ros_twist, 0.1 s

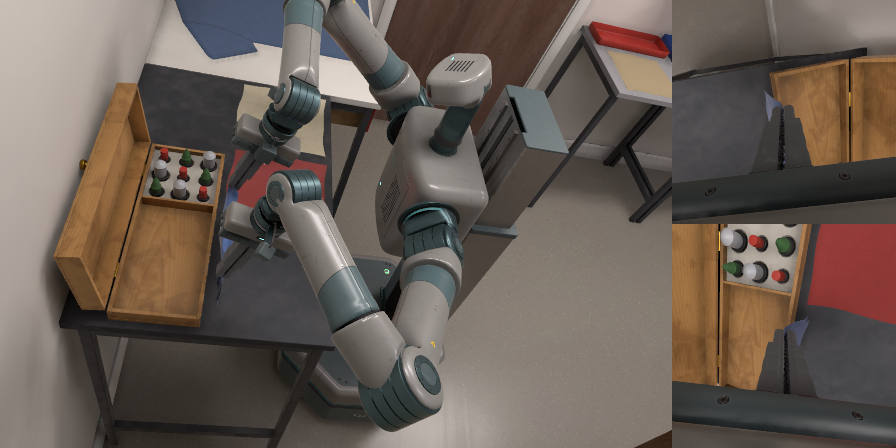R 505 110 173, 35 0 -94, -94 0 -35, 3. L 505 334 172, 35 0 -94, 94 0 35, 3. Base. Camera 510 915 1054, -19 -62 -76, -97 2 23

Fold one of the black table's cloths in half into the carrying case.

right_twist: {linear: {x: 0.154, y: 0.003, z: -0.020}, angular: {x: 0.00, y: -0.38, z: 0.00}}
right_gripper: {position: 0.002}
left_twist: {linear: {x: 0.147, y: -0.010, z: -0.025}, angular: {x: -0.01, y: -0.41, z: 0.00}}
left_gripper: {position: 0.003}
cmd_vel: {linear: {x: 0.000, y: 0.000}, angular: {z: 0.00}}
